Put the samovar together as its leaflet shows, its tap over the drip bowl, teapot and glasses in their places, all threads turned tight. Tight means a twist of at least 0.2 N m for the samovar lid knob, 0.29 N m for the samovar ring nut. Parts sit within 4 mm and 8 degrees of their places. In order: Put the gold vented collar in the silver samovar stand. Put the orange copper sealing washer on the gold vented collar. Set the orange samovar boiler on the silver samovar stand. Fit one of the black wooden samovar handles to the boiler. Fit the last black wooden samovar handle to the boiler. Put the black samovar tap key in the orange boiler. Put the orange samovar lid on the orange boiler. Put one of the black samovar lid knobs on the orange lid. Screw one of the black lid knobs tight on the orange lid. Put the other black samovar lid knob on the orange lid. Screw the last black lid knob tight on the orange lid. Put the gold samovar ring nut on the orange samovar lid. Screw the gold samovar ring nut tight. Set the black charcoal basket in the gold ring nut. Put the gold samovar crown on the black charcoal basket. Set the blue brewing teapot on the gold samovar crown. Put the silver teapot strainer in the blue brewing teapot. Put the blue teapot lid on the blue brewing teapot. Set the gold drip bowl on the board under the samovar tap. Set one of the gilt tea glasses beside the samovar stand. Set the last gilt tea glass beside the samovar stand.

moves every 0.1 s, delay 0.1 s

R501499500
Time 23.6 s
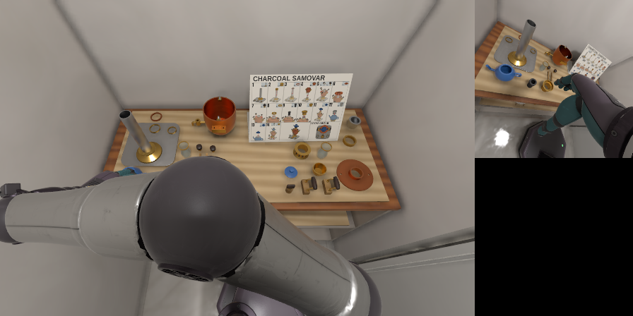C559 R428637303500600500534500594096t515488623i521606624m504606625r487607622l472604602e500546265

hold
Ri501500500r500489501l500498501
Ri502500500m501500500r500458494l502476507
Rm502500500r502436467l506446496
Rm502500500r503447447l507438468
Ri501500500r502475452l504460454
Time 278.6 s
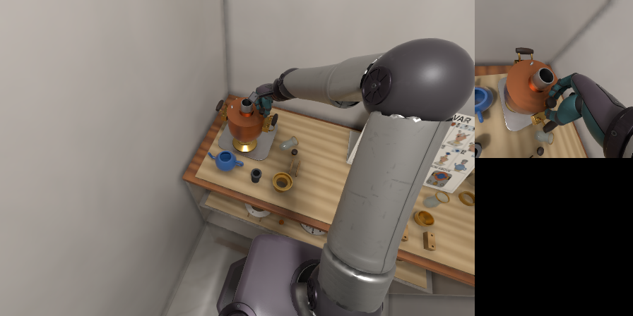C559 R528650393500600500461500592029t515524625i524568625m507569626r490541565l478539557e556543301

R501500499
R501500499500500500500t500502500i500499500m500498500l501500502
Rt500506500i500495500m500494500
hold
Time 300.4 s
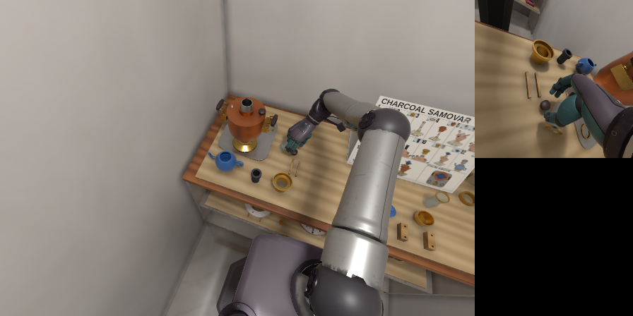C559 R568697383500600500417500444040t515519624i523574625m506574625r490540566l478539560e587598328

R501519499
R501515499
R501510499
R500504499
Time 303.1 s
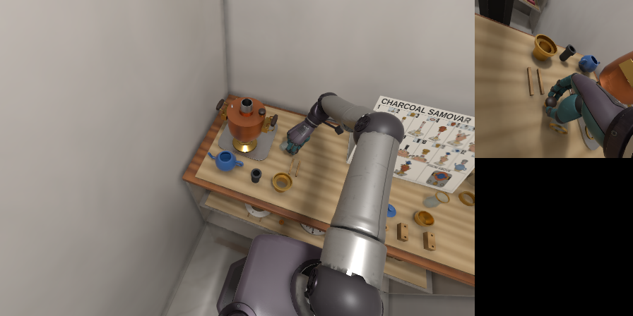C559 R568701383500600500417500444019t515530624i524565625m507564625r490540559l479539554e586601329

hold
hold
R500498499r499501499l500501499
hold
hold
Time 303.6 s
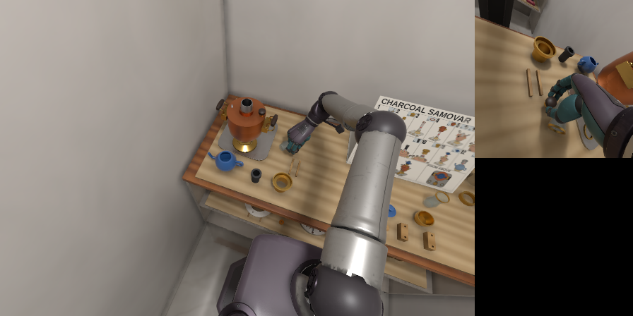C559 R568699383500600500417500444019t515530624i524565625m507564625r490541557l479540552e586600328

Rr500502499l500501499
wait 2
R501488499500502500500
R502475500500505500500
R502456501500510500500
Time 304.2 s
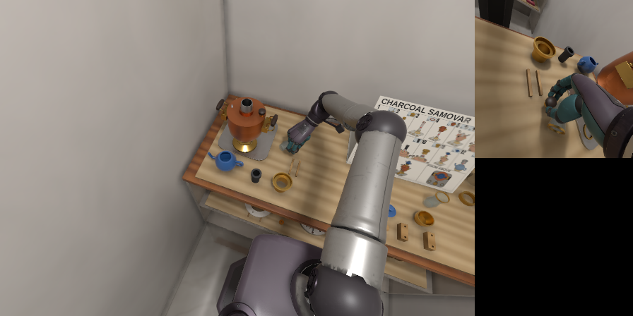C559 R568699383500600500417500444019t515530624i524565625m507564625r490543556l478541551e587599328

R500442502500515500500
R495430504500520500500
R490424506500525500500e499444477
R482423508499529500500e493444476
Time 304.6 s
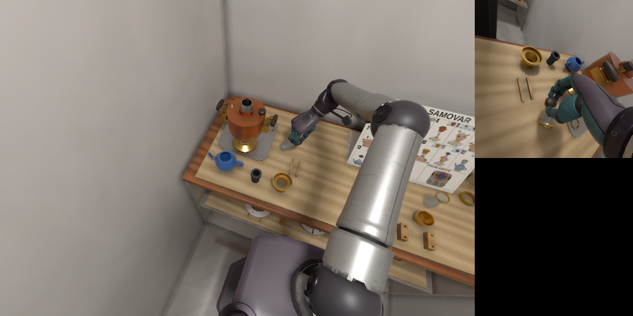C559 R568682384500600500410500457019t515530624i524565625m507564625r490543556l478541551e589586324

R475424511499532500500e488446475
R465429514499534501500e483450475
R456435516500536501500
R447442519500537501500
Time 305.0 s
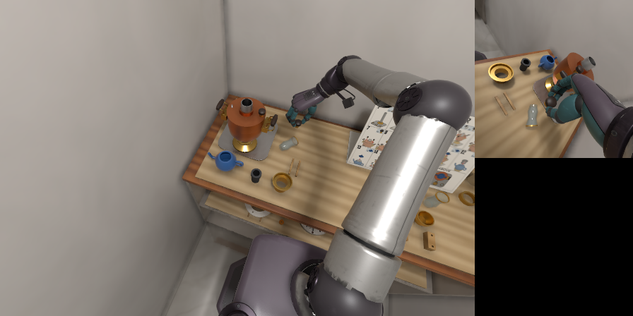C559 R561656388501600499400500491019t515530624i524565625m507564625r490543556l478541551e586567315

R441448520500538501500
R436454521500538501500
R433460521500537501500t503516495i498491497l500501500
R430467521500536501500t503518495i498490497m499492497
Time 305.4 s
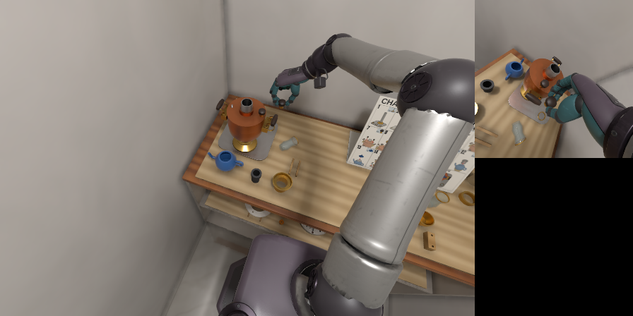C559 R542638395499600499406500534019t515530624i524565625m507564625r490543556l478541551e575553308

R427475519500534501500t503520494i498489497m499491497
R426489516500531501500t503521493m499490496
R429504512501528500500
R442524507501524500500i498488496m500491496
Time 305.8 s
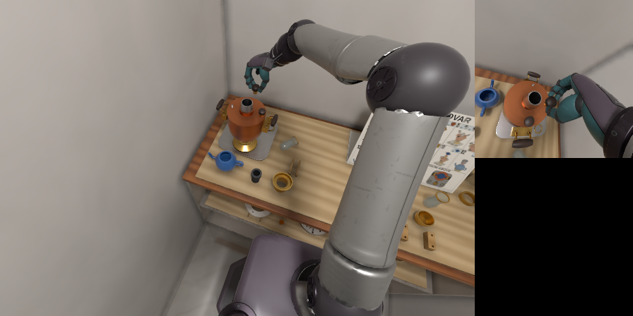C559 R518629402498600498427500568019t516530624i524565626m506563625r490543556l478542551e558546305

R458538503501519500500
R476543500501514500500
R489538499501509500500
R496524498501505500500
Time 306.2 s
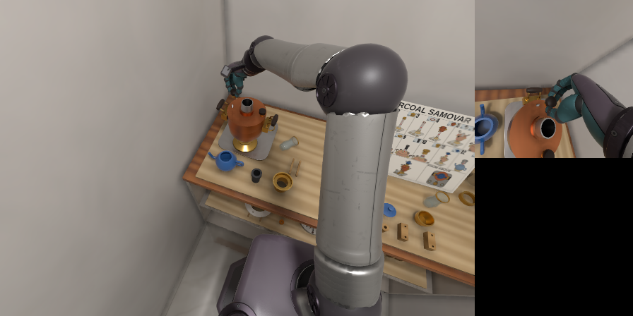C559 R501639404497600499446499584019t516530624i524565625m506563625r490543556l478542551e544548307

hold
R500503498500501500500t501520493
hold
hold
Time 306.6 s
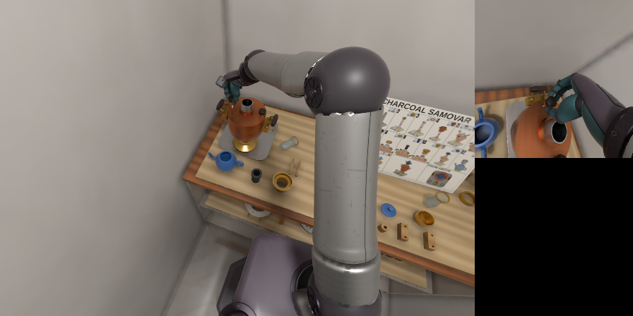C559 R500646404497600500450499586019t516530624i524565625m506563625r490543556l478542551e542550308

R501499499
hold
hold
R501502499
R501505499499500500500
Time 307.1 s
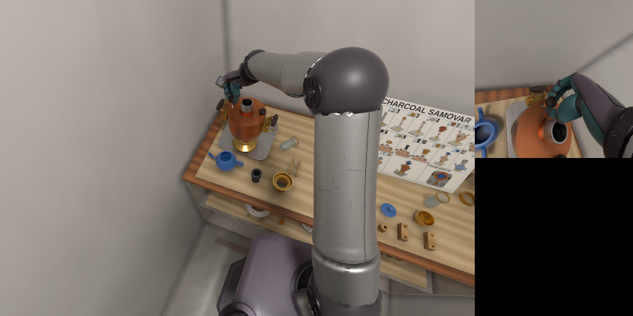C559 R500646404497600499450499587019t515530624i524565625m506563625r490543556l478542551e541550308

R501507499
R501507499
R501506499
R501506499
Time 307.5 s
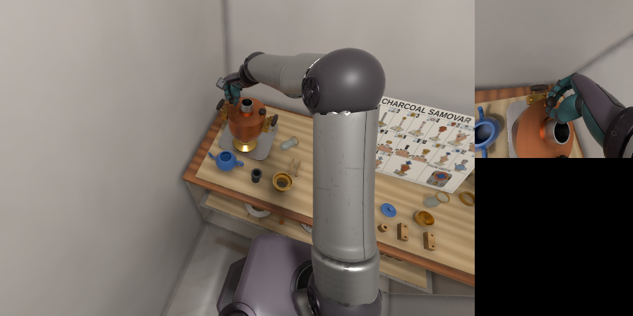C559 R500648404497600498450500587019t515530624i524565625m506563625r490543556l478542551e541551310

hold
hold
hold
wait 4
R501501498500517499500
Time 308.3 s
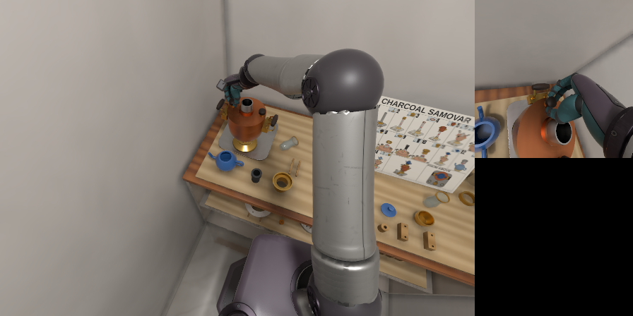C559 R500650404497600498450500587019t515529624i523564625m506562625r490543556l478542551e542552310

R501501498500534500500
R501501497500547500500
R501500498500552500500e401519465
R501500498501553499500
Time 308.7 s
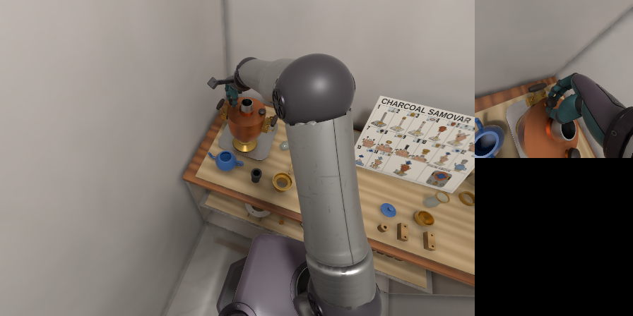C559 R500650404497600499477501597018t514530624i524564625m506563625r490543556l478542551e527551305

R501499498501556499500
R501499498501563499500t502521493m500493498
R500499498501558499500
R500499498502540498500
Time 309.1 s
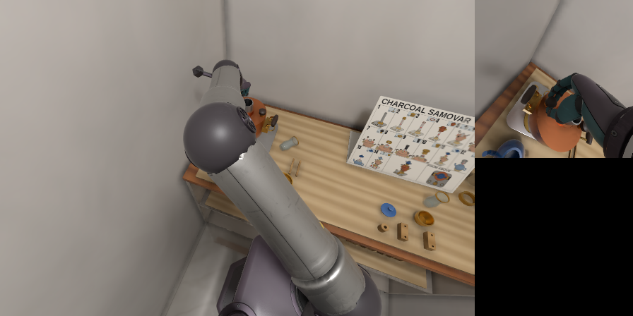C559 R501650404495600500540502592019t514529624i524564625m506562624r490543556l478542551e498564295

hold
R501499498
hold
hold
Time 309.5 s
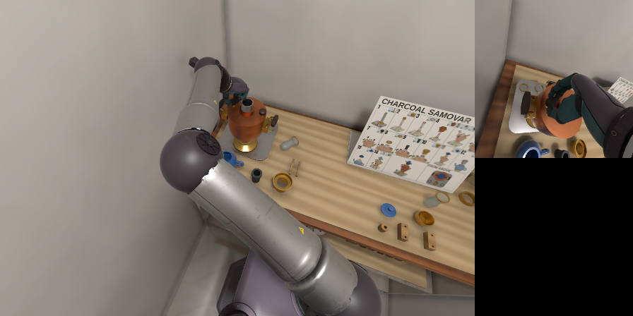C559 R500650404497600503568499573019t513530624i524564625m506563625r490543556l478542551e489575294

Rt504517495i499492497m500493497
R501499499499496500500t501507498i500497499m500497499
R501499499498476499500t500499500i500501500m500501500
R501499500497455497500t499497500i500503500m500503500
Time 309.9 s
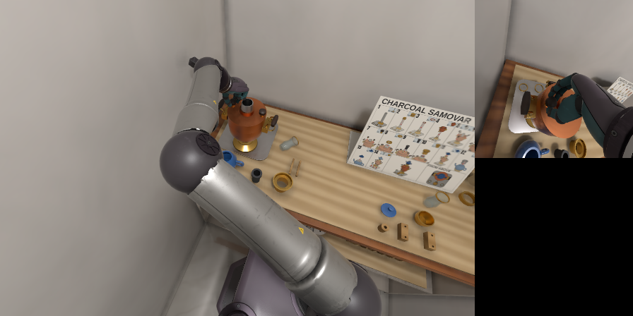C559 R500650403498600503568499573019t514530624i524564625m506563625r490543556l478542551e489575294

R501499500498442497500t499497500i499504500m500504500
R500499499500440498500
R500498499501442500500i500501500
R499497498501444501500t501499500m500502500r500500503l500500502
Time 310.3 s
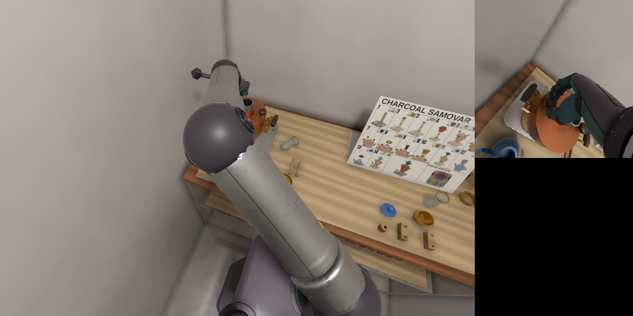C559 R501651404501600498518502598026t513526624i523568625m506567625r490543556l478542551e503560297

R499495499501446501500r500497506l501498505
R499493500502457502500t502499500r500498504l500498503
R499493500502474502500r500499502l500499502
Rr500500502l500500502
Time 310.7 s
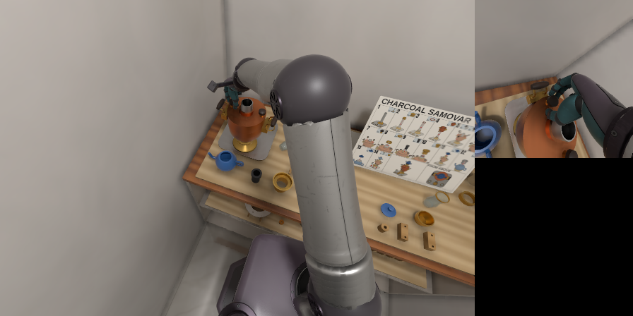C559 R500651403502600499459502591028t514525624i524568625m506569625r490541561l478540555e533551307

hold
hold
R501499499r500500502l500500502
Rt500504500i500496500m500495500r500499504l501499503
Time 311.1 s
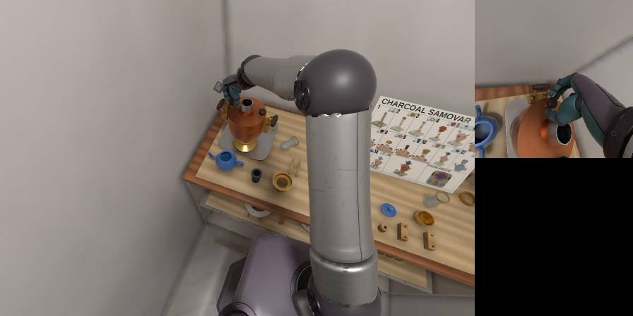C559 R500650404501600500450500587028t515525624i524568625m506569625r490541562l478540557e539551309

hold
R501499499m500495500
R501499499500501500500t500499500i500496500m501500500
Rt500501500i499500500m500499500
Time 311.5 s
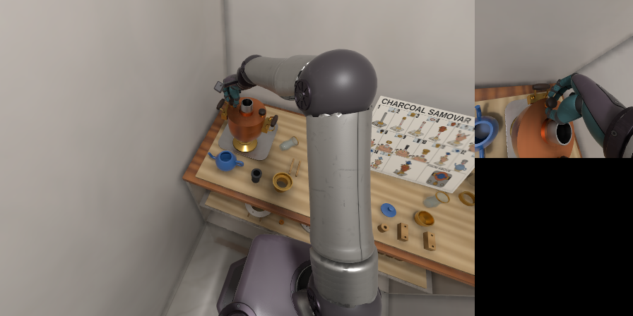C559 R500650404500600500450500587023t515527624i524565625m506565625r490540566l479539559e539551309

Rt501509498i499497499m500496498r500500498l500500499
R501499498500505500500t502517496i499494498m499492497r500500497l500500497
R501500498500519500500t501515496l501500497
R501500498500535500500i499493498r500500497
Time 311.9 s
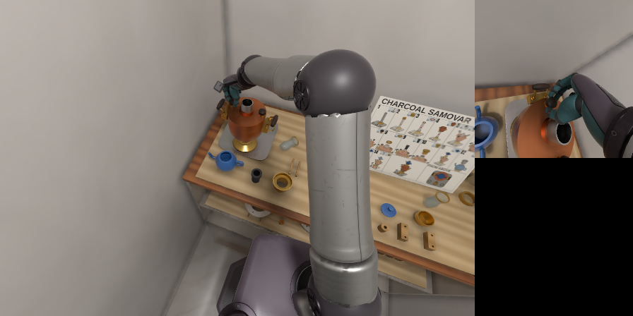C559 R500650404500600500452500588021t515529624i524565625m506564625r490540565l479539558e538551309

R501500498500547500500m500492497r500500497l501501498
R501500499501552499500t501515496i498492498m500491497l500500498e401529466
R501499499501555499500t502518494i498490497m500490496r500500497l500500498
R501498499501560499500t502519494r500500497l500500498
